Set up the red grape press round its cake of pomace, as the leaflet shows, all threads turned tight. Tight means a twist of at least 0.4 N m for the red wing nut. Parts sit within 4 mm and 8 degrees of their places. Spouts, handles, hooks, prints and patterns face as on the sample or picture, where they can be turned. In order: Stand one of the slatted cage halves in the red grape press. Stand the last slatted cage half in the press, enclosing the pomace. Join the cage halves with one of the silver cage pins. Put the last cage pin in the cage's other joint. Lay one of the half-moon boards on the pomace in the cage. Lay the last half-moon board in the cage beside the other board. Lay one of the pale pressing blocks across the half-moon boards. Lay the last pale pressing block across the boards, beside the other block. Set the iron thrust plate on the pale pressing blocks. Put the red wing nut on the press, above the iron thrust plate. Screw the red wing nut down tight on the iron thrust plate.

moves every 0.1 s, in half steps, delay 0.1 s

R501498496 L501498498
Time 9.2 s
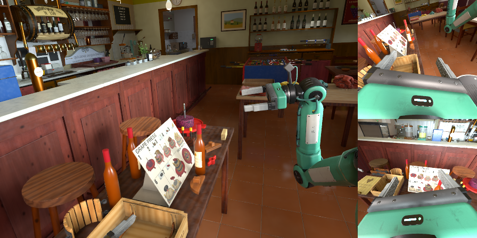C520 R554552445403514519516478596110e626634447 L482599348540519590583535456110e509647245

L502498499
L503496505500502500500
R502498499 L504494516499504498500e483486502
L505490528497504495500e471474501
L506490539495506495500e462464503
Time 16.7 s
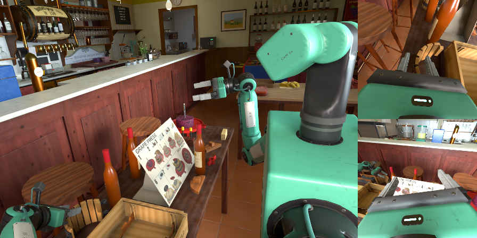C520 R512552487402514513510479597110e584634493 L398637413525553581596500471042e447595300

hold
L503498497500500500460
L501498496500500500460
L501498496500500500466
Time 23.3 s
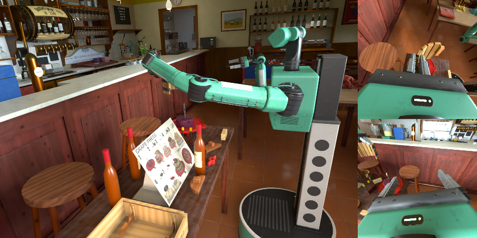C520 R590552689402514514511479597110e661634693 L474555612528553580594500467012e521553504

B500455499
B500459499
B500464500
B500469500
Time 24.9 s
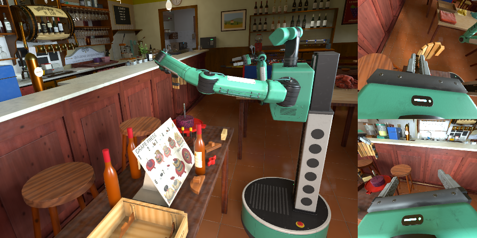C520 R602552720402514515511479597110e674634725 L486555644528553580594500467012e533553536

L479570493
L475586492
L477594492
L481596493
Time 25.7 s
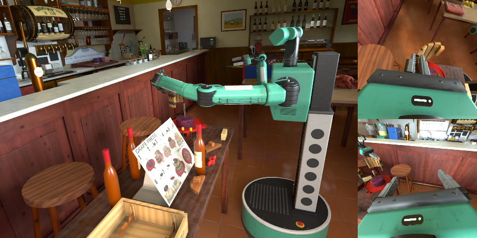C520 R602552720402514515511479597110e674634725 L478589642529553580594500466012e531571537

L507598489
L513594489e502546492
L515574489
L513552491
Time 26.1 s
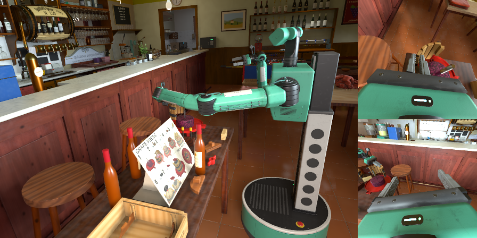C520 R602552720402514515511478597110e674634725 L478611641529553580594500466012e532582534

L510524494
hold
hold
hold
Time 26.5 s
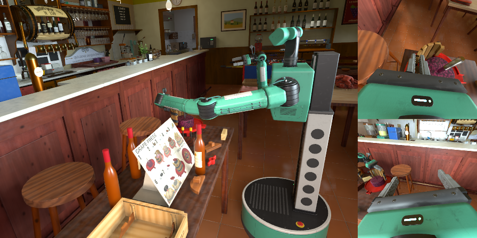C520 R602552720402514515511478597110e674634725 L480618640529553580594500467012e532586532

hold
hold
L505504497
L509512496
L514518495
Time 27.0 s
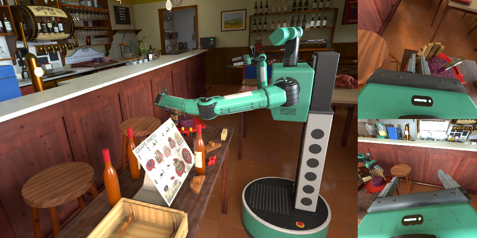C520 R602552720402514515511479597110e674634725 L480619640529553580594500466012e532586532

L518518494
L520516495
L518512492
L514508495
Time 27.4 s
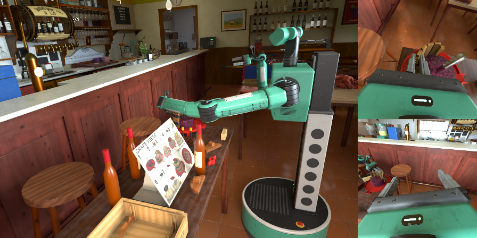C520 R602552720402514515511479597110e674634725 L483623640528553580594500467012e533589529

L511506497
L507502496
L503500497500498500518
L503498497
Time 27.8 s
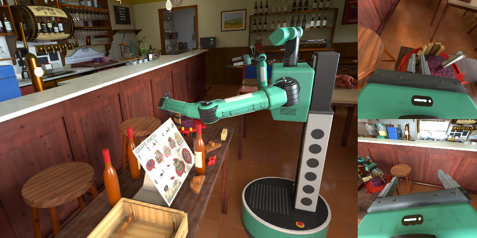C520 R602552720402514515511478597110e674634725 L485625639528553580594500467012e533590527

hold
hold
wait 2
L497474489500498500500
L493450480500492500500
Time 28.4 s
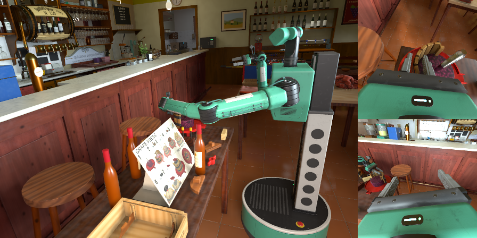C520 R602552720402514515511479597110e674634725 L485625639528553580595500467030e533590526

L485448469499480502500
L482466464498470501500
L478482463498464499500
L478486465498462499512
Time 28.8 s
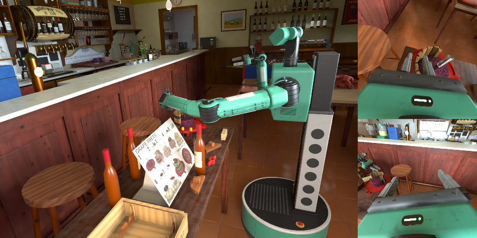C520 R602552720402514515511478597110e674634725 L482616634517554582598500480030e533585517

L478490465498462499500
L478490463498462501500e508464453
L478492463498462501500e509456457
L479492461498464499500e507452467
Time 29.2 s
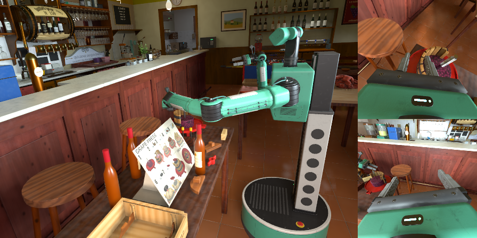C520 R602552720402514515511479597110e674634725 L477615627494555583600500508042e535579505

L479496461498464499500
L478496463498462499500
L478496463498462499500
L479496461498462499500
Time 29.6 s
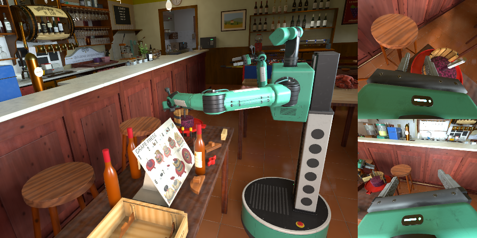C520 R602552720402514515511478597110e674634725 L472614620472557577594500534042e536567499

L481498460499462498500e507434504
L483498461499462498500e507466496
L481500460499462498500
L479500460499462498500
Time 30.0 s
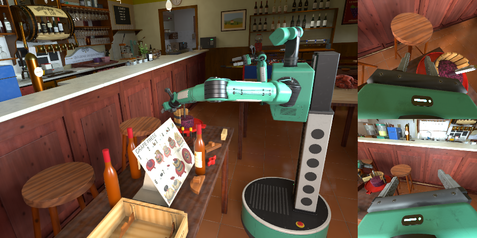C520 R602552720402514515511479597110e674634725 L468614612453558566581500558042e538554498

L480502458499462498500
L480502458499462498500
L480500458498460499500e498514501
L481500460498462499500e496508507
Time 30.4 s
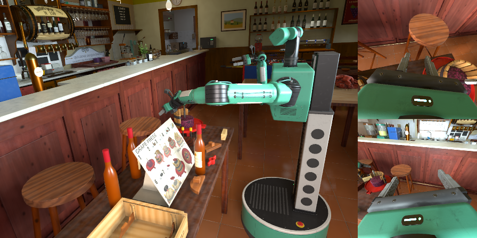C520 R602552720402514515511478597110e674634725 L463614603437559551563500578042e538558495

L483502461501462498500e496506509
L484502459501462498500e495506511
L484502457499462498500e494504515
L484504457499462498500e493502519
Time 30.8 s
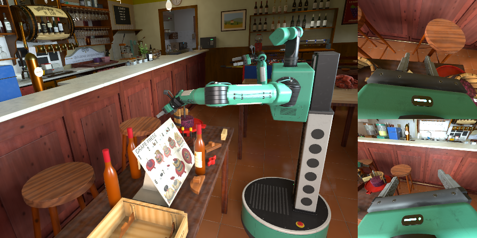C520 R602552720402514515511478597110e674634725 L459615595426560531539500592042e538559496

L484504457499462498500
L486506457499462498500
L486506459501462498500
L486506459501462498500
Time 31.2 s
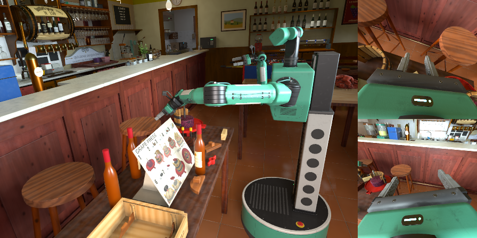C520 R602552720402514515511478597110e674634725 L456616586422562510512500599042e537560499

L486506457499462498500
L488506458499462498500
L488506460501462498500
L488506460501462498500e491502533
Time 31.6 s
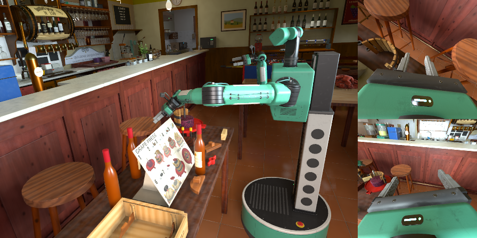C520 R602552720402514515511478597110e674634725 L452618577424563485481500598042e535562504

L490508460501462498500
L490508460500462500500
L490512460501462498500
L490512460501462498500
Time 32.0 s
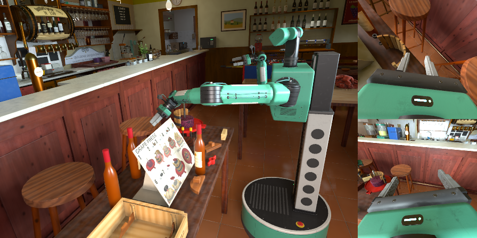C520 R602552720402514515511478597110e674634725 L449620570430564468458500591042e534562509

L489512462502462499500
L491516463502464499500
L489522464501470498500
L487526464500476500500
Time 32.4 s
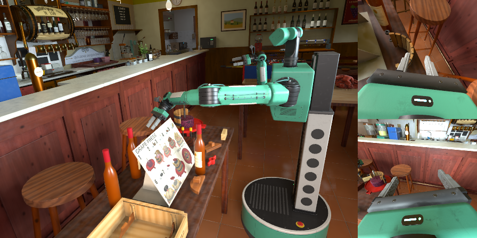C520 R602552720402514515511478597110e674634725 L447623562442565451436500576042e532566515

L491518477500486500500
hold
hold
hold
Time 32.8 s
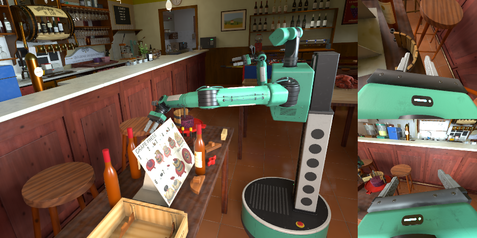C520 R602552720402514515511478597110e674634725 L445627558449566445427500568042e532568518

L491508485
L480520474
L476534467
L477540469
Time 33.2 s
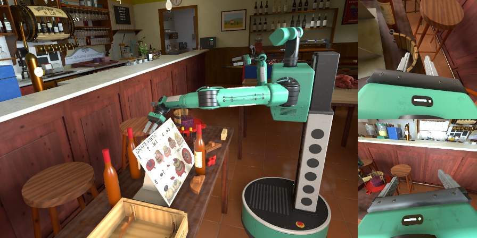C520 R602552720402514515511478597110e674634725 L442630554449566445427500569042e532571518

L487538480
L496532493
L502516499
L502504499
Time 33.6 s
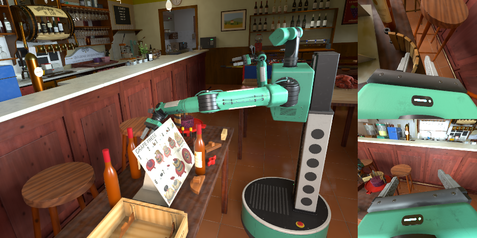C520 R602552720402514515511478597110e674634725 L439637551449566445427500569042e532574519

hold
L502498499500498500460
L502498499500498500460
L502498501500500500460
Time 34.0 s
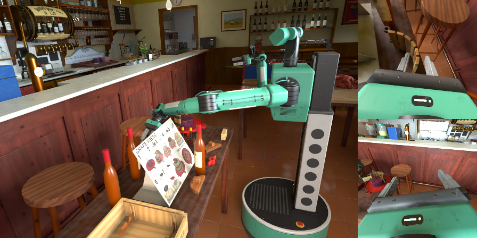C520 R602552720402514515511478597110e674634725 L439638551449566445427500568031e532575519

L502498499500500500479
hold
hold
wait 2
L501472498
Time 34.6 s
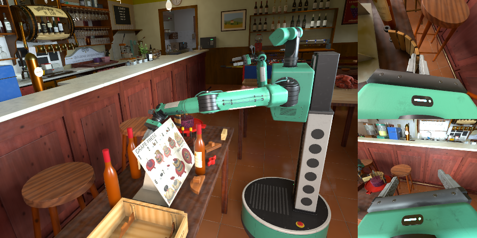C520 R602552720402514515511478597110e674634725 L439638551449566445427500568010e532575519

L502446501500504500500
Re501500498 L503418503500516500500e503452472
L507410504500526500500e510442453
L511414505500534500500
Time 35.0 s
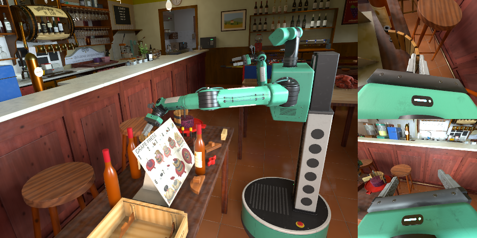C520 R602552720402514515511478597110e674634725 L439626552445566449432500573010e532569515

L514428508500538500500
L518438511499540502500
L521440514500540500500
L529444516500538500500
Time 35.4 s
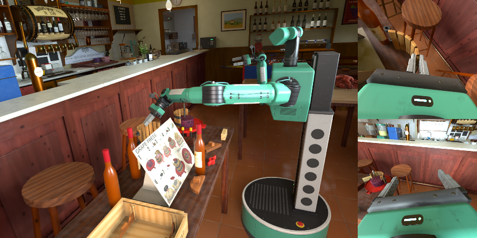C520 R602552720402514515511478597110e674634725 L443612554433565466455500589010e536560502

L535446517500538500500
L539452518500538500500
L542454521500540500500
L545458524500540500500
